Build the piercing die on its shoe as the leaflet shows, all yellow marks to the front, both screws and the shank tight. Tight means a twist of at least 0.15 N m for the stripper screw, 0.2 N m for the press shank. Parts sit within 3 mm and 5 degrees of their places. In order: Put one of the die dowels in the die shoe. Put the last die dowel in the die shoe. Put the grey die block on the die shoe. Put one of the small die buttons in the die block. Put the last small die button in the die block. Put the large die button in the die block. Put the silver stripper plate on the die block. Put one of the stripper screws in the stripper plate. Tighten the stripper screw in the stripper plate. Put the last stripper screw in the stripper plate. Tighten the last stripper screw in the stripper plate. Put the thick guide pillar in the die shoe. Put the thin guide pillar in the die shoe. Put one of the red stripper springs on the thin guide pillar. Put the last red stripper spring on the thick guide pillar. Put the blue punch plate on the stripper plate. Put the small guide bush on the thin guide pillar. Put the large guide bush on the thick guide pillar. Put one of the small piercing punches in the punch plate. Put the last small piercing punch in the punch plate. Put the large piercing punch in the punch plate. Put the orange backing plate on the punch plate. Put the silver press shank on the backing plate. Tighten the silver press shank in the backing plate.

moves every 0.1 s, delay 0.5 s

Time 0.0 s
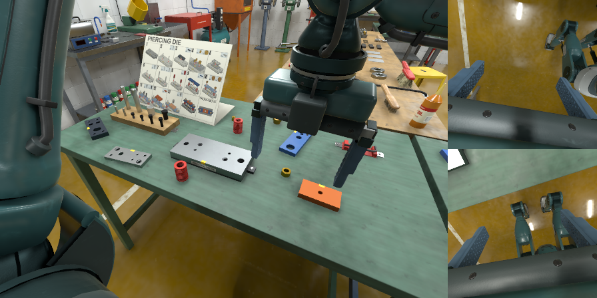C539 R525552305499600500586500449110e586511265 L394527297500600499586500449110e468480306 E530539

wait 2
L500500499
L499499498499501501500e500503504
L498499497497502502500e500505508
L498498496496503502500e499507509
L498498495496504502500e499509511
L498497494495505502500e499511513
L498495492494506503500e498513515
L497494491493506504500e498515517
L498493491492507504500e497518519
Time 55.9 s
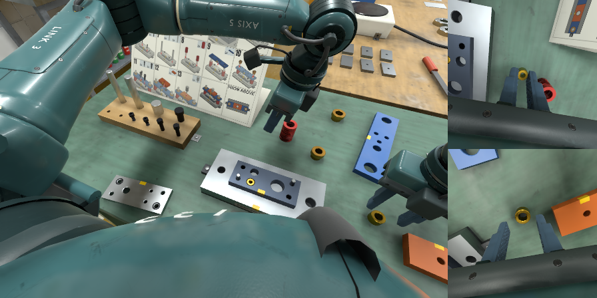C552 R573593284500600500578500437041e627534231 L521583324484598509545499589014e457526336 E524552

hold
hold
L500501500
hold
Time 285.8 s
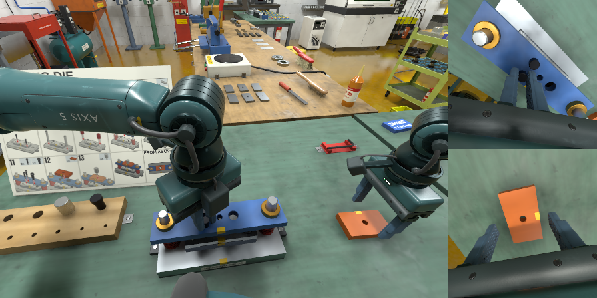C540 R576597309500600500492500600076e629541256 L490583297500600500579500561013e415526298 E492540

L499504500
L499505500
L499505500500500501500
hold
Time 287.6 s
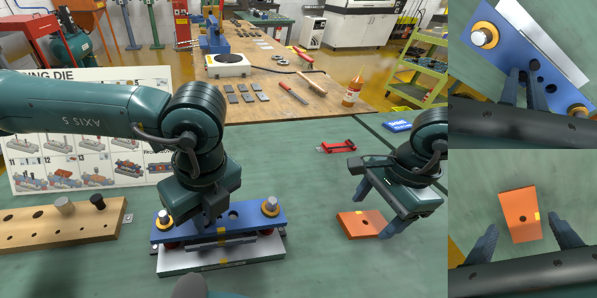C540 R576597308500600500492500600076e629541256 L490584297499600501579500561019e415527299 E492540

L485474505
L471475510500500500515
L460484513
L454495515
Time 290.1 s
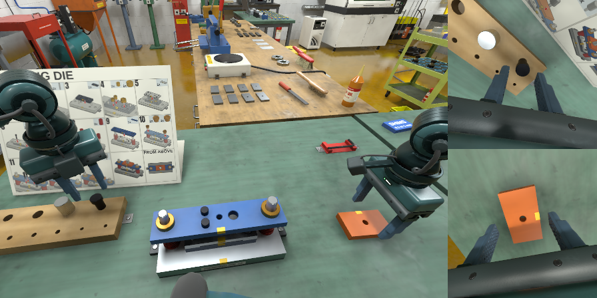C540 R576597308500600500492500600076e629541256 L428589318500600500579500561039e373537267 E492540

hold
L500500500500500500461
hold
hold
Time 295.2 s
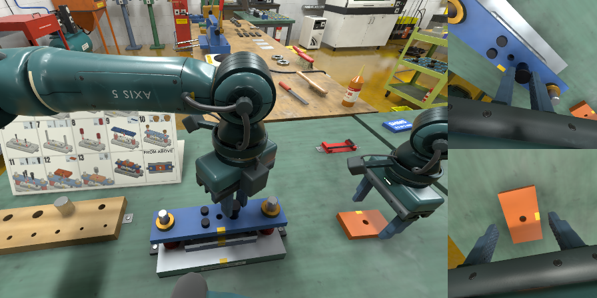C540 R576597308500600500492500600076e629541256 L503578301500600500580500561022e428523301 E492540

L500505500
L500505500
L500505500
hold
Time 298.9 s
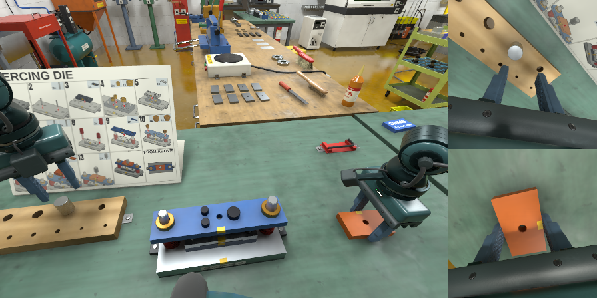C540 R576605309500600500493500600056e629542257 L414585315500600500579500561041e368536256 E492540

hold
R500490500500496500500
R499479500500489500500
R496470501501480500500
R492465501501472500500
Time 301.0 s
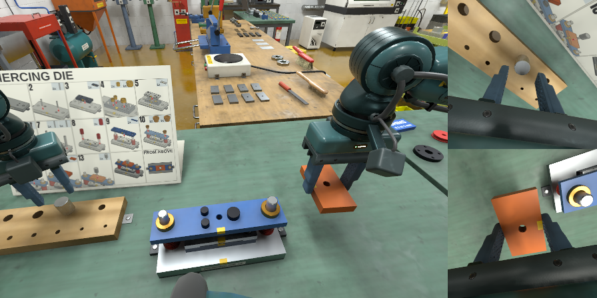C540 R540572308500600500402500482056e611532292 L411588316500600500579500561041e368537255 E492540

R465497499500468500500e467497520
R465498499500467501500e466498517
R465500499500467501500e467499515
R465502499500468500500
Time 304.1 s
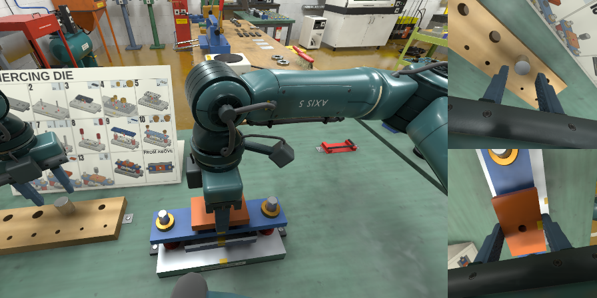C540 R496580302500600500512500401056e569535317 L411588316500600500579500561041e368537255 E492540

R500502500
hold
hold
R500498500
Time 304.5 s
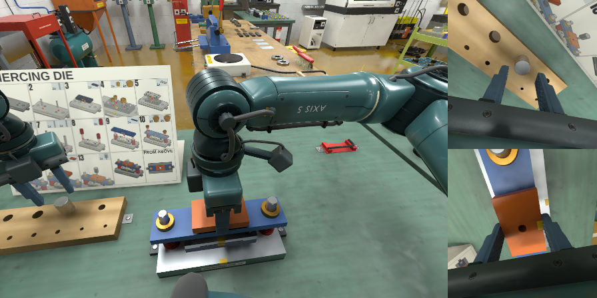C540 R496582301500600500512500401056e569536317 L411588316500600500579500561041e368537254 E492540

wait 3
R500500500500500500510
R500498500 L499501500
R500490500 L499506500
R503482501 L500512501
R517480505 L500516501
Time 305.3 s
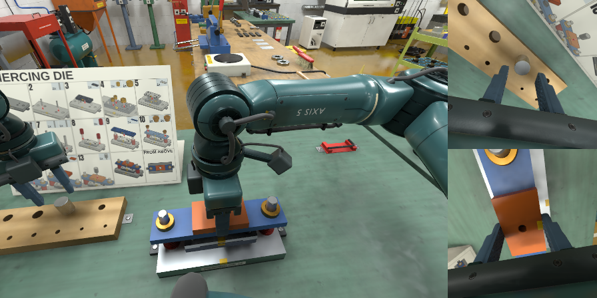C540 R496582302500600500512500401056e569536317 L411588316500600500579500561041e368537255 E492540

R534482509 L500518500
R545488511 L500515500
R550495513 L500511500500500500460
R551500513 L500506500500500500460
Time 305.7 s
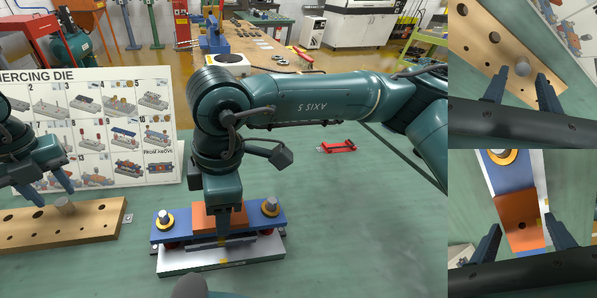C540 R497578302500600500513500401066e569534317 L411590316500600500579500561041e368538255 E492540

R552503513 L501502500500500500460
R552505514 L500500500500500500467
R551507514
R550510513
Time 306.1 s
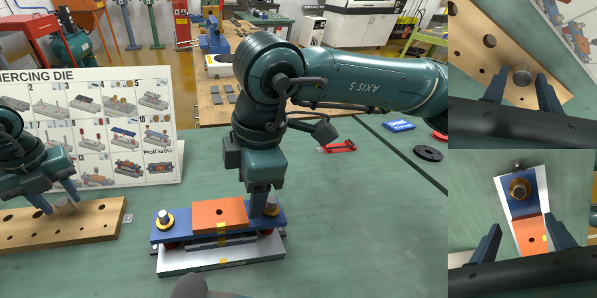C540 R515573306500600500513500401066e588534310 L411597316500600500579500561041e367540255 E492540

R547512512
R535515509
R521516506
R509511503
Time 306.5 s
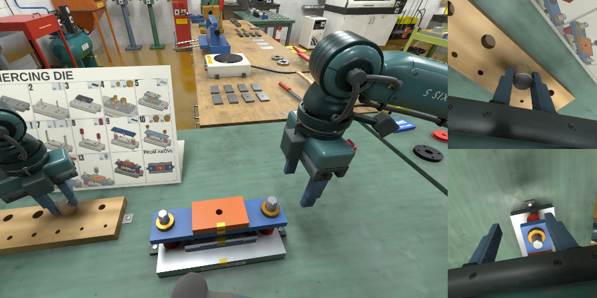C540 R538575312500600500513500401066e609538295 L411597316500600500579500561025e367540255 E492540

hold
hold
hold
hold
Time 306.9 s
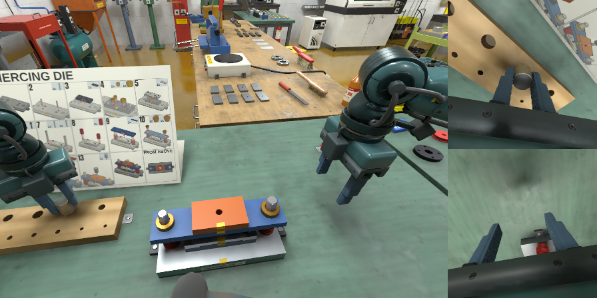C540 R554581316500600500513500401066e619541282 L411597316500600500579500561025e367540255 E492540

L500489500
L501478500500499500500
L507475499500490500500
L513476498500480500500
L519480497500473500500
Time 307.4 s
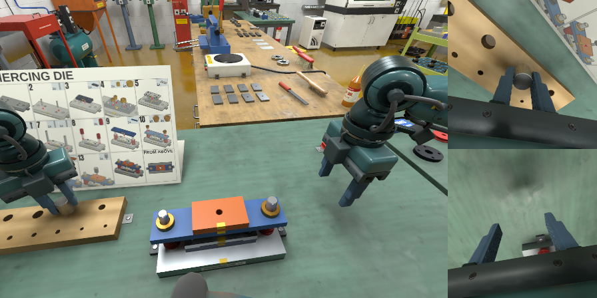C540 R554582316500600500513500401066e619542282 L411597316500600500579500561025e367540255 E492540

L523484496500468500500e506490512
L526487496500466500500
L526488495501466499500
L526489495501466499500
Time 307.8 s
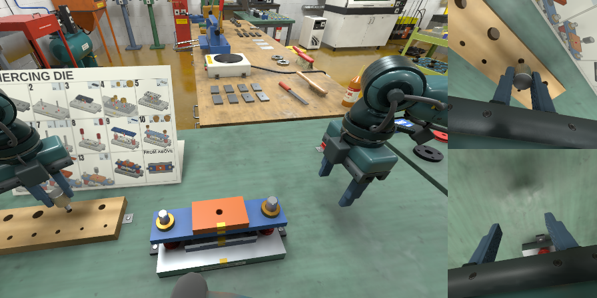C540 R554582316500600500513500401066e619542282 L414588315500600500569500572025e368537256 E492540

L527490495500466500500
L528491496500466500500
L528491496500466499500e512488516
L527492495500466499500
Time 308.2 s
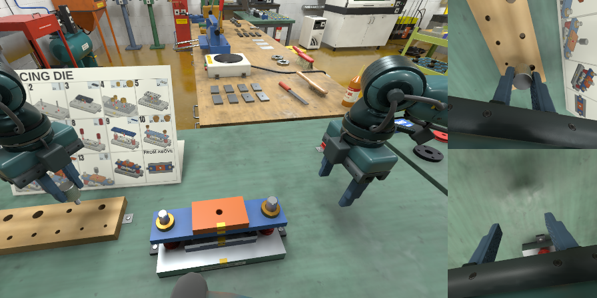C540 R554582316500600500512500401066e619542282 L424581313500600500525500597025e371534261 E492540

L527492495501466500500
L527492496501466500500
L528492496500466500500
L528493495500466499500
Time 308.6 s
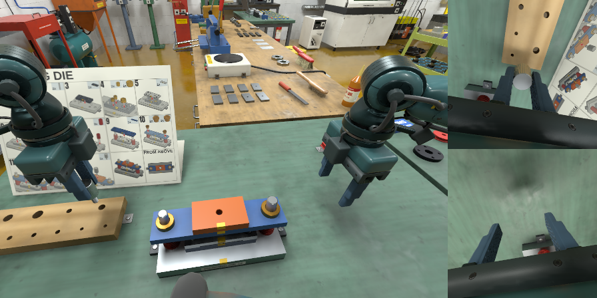C540 R554582316500600500512500401066e619542282 L435578311500600500481500598025e374532267 E492540

L528493495500466499500e517486514
L527493495500466500500
L527493495500466500500
L528493496501466500500
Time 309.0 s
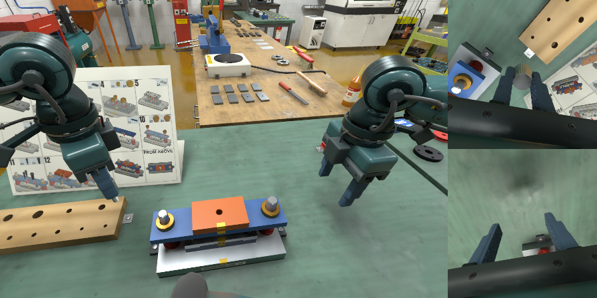C540 R554582316500600500512500401066e619542282 L449574309500600500430500571025e382526276 E492540

L528493496501466500500
L528494495501466499500
L528494495500466499500
L527494495500466500500e525482508
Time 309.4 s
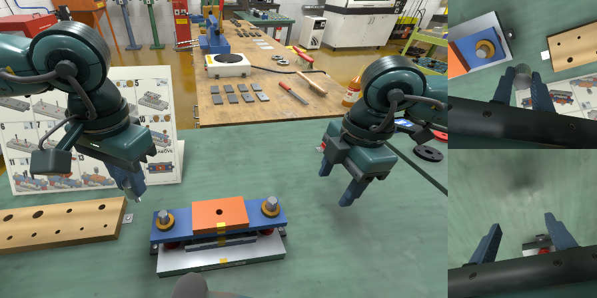C540 R554582316500600500512500401066e619542282 L461571307500600500404500527025e390520282 E492540

L528495496500466500500e526481506
Re501498500 L529496496501466499500
L528497495501466499500
L528498495501466500500
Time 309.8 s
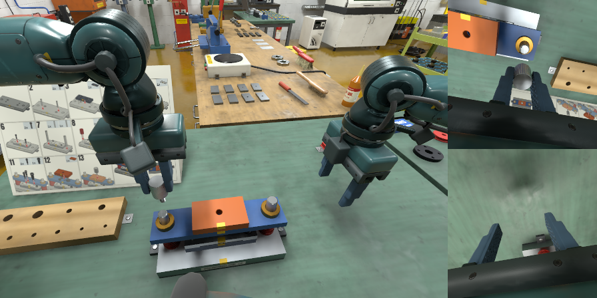C540 R554582316500600500512500401066e619542282 L474568305500600500403500475025e401514288 E492540

L526501495500468500500
L521505497500475499500
L514508498500483499500
L507505499
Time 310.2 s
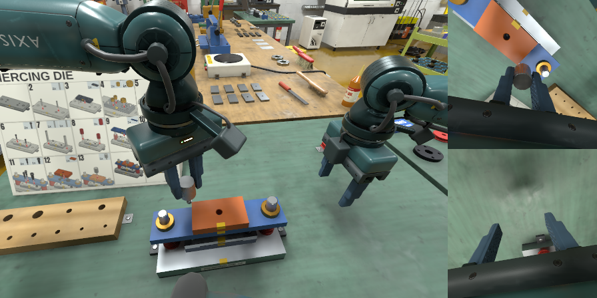C540 R554582316500600500512500401066e619541282 L486567302500600500428500430025e413506290 E492540

L502501499500498500500
L500500500
hold
hold
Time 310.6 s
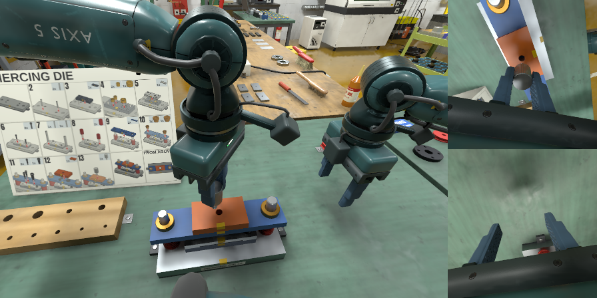C540 R554582316500600500512500401066e619541282 L496569301500600500460500408025e422503291 E492540

hold
L500500500
L500502499
L500503499
L500504500
L500504500
L500504500
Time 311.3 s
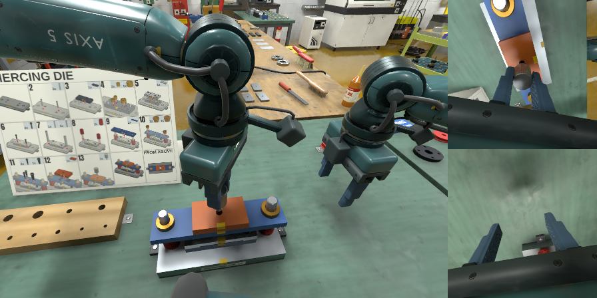C540 R554582316500600500513500401066e619541282 L496569301500600500461500408025e423503292 E492540

L500504500
L500504500
L500504500
L500505500
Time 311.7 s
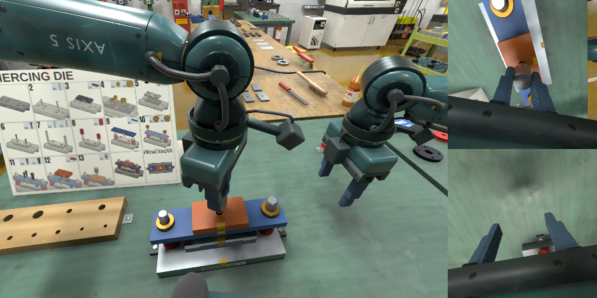C540 R554582316500600500512500401066e619541282 L496571300500600500461500408025e423503292 E492540

L500505500
L500504500
L500503500
hold
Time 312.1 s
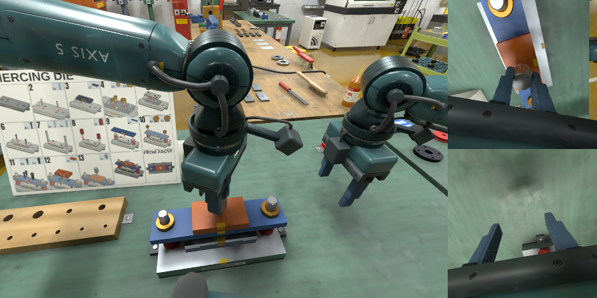C540 R554582316500600500512500401066e619541282 L496573300500600500461500408025e423504292 E492540

hold
hold
L501500499501513500500
L501500499500528500500
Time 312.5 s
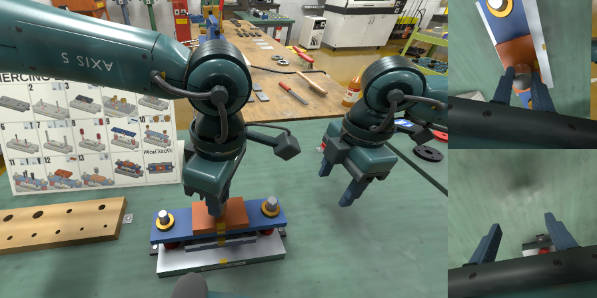C540 R554582316500600500512500401066e619541282 L496575301500600500462500408025e423505293 E492540

L501500500500541500500
L501500499500551500500
L501500499500555500500
L501500499499556500500
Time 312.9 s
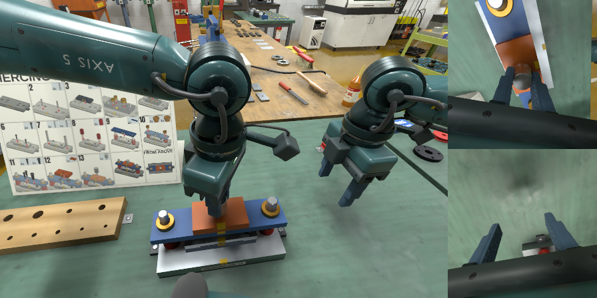C540 R554582316500600500512500401066e619541282 L496575301500600500454500411025e423506293 E492540

L501500499499556501500
L502500499499556501500
L502500499499556501500
L502500499499556501500
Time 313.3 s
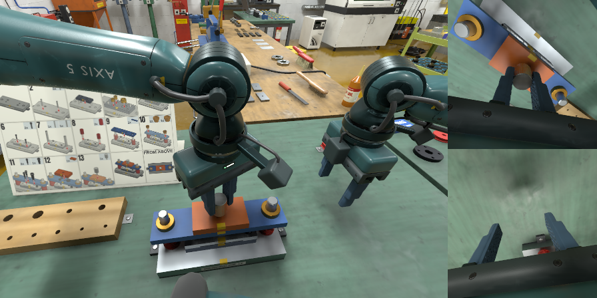C540 R554582316500600500512500401066e619541282 L496575301500600500407500462025e422511296 E492540

L502500498499556501500
L502500498499557502500
L502500498500557502500e503507503
L502500499499556501500
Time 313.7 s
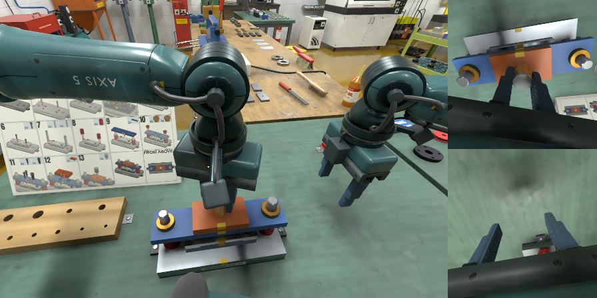C540 R554582316500600500512500401066e620541282 L496575301501600500410501544025e421518298 E492540

L502500499499556501500
L502500499499556501500
L502500498499557501500
L502500498499557500500
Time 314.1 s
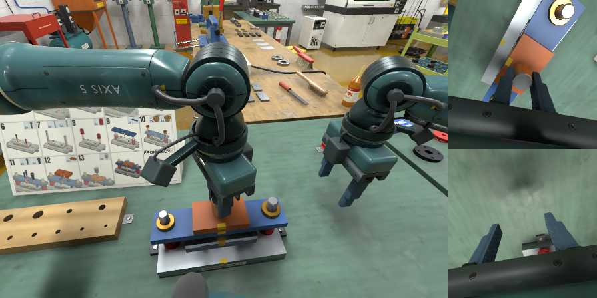C540 R554582316500600500512500401066e620541282 L496575300500600500474500597025e422522299 E492540

L502500498499556500500
L502500498499556501500
L502500498499556501500
L502500498499557501500
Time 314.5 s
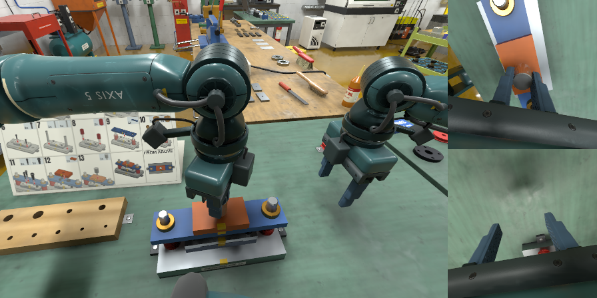C540 R554582316500600500513500401066e620541282 L496576301500600500555500584025e422527300 E492540

L502500498498557501500
L502500499498556502500
L502500499499556502500e501496500
L502500499499555501500e501490499
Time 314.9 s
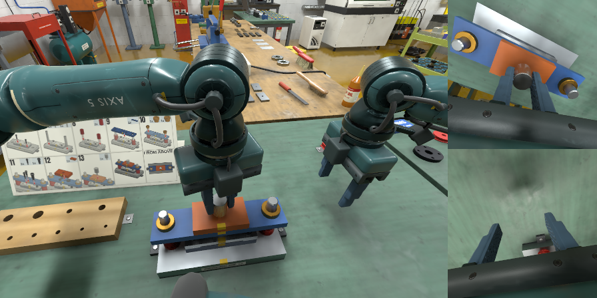C540 R554582316500600500512500401066e620541282 L496576301500600501599500515025e422531301 E492540

L502500499500546501500
L502500498500534501500
L502500499500519501500
L502500499500507501500
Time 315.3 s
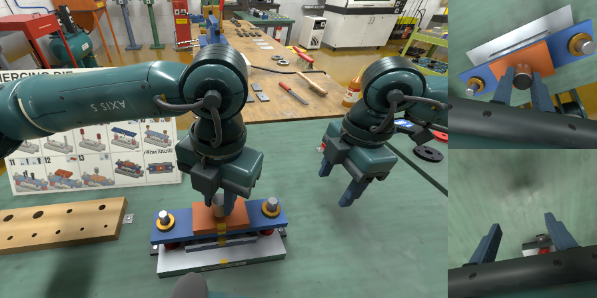C540 R554582316500600500512500401066e620541282 L496575301501600500576500435025e422532301 E492540

hold
hold
L500499500500500500500
hold
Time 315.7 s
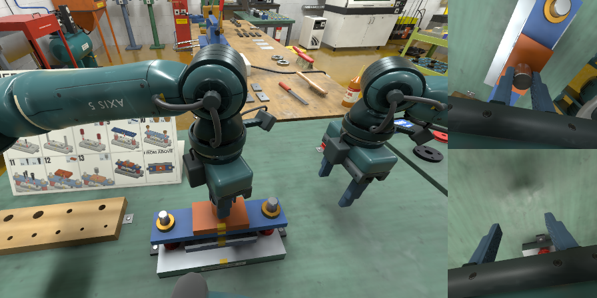C540 R554582316500600500512500401066e620541282 L496576301501600500536500407025e422532301 E492540

hold
hold
L500499500500500500500
hold
hold
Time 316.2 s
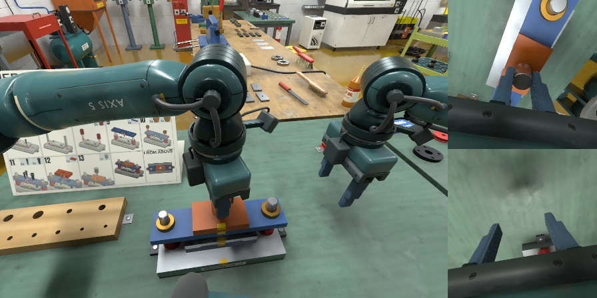C540 R554582316500600500512500401066e619541282 L496576301501600500534500406025e421532301 E492540

hold
L500500499500500500510
hold
hold
hold
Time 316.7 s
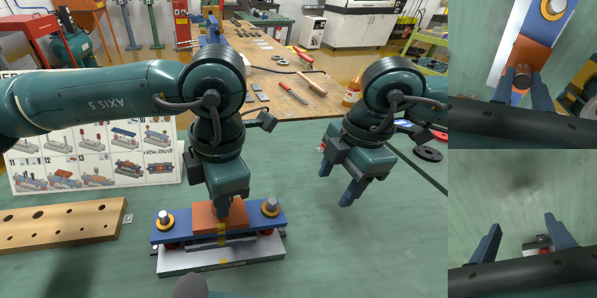C540 R554582316500600500512500401066e619541282 L496576301501600500534499406025e421532301 E492540

L500500501501497500500
L501500500501486501500
L501500499500473501500
L501500499500459500500
L501500500500449499500
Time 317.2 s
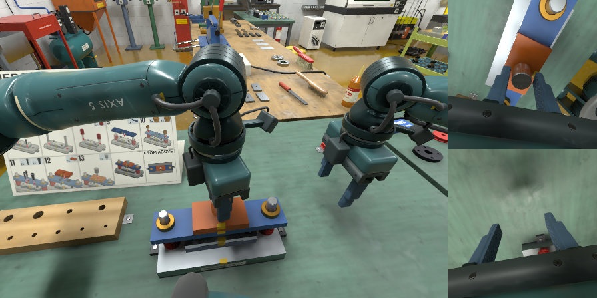C540 R554582316500600500512500401066e619541282 L496576301501600499534499406035e421533301 E492540

L500500500501445499500
L500500500501444500500
L500500500500445499500e500490498
L500499500500445499500
